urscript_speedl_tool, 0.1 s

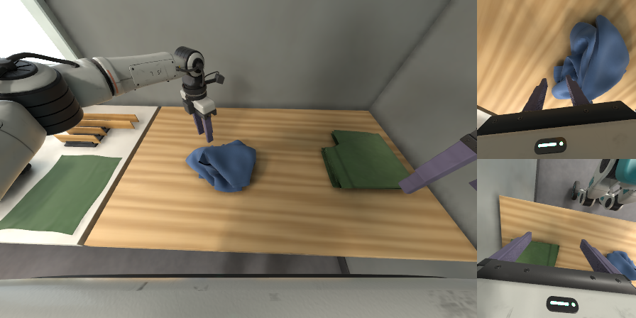R 387 264 144, 0 100 0, -100 0 0, 128. L -129 431 455, 0 100 0, 67 0 -74, 49. Base. Head 0 52. Camera 1326, 0 79 61, 100 0 0

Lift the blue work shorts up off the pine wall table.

speedl(in_tool([0.000, 0.000, 0.000, 0.00, 0.00, 0.00]), a=5) # right
rq_move(0) # right
speedl(in_tool([0.002, -0.003, 0.106, 0.00, 0.00, 0.00]), a=5) # left
rq_move(157) # left
set_base([0.000, 0.000, 0.00])
set_head([0.00, 0.00])
